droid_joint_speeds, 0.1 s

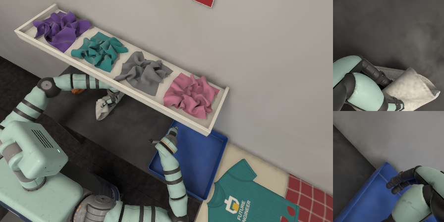R joints 46 81 -2 120 95 -99 72, 557 -338 906, 9 1 -100, 100 0 9, 68, tips 12 -1 105, 18 79 105, 3 79 105. L joints 120 31 -95 60 158 -123 56, 553 69 847, -66 51 -55, -44 34 83, 7, tips 11 -23 106, 18 -43 106, 4 -43 106. Torso joints 99. Base. Camera 238 -366 1776, 45 11 -89, 45 -88 12

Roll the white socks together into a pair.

[0.00, 0.00, 0.00, 0.00, 0.00, 0.00, 0.00, 0.16, 0.000, 0.000, 0.000, 0.000, 0.000, 0.000, 0.000, 0.000, 0.000, -0.08, 0.23, 0.14, 0.38, -0.37, 0.45, 0.01, 1.00, 0.000, 0.000, 0.000, 0.000, 0.000, 0.000, 0.000, 0.000, 0.000, 0.000, 0.000, 0.000, 0.00]
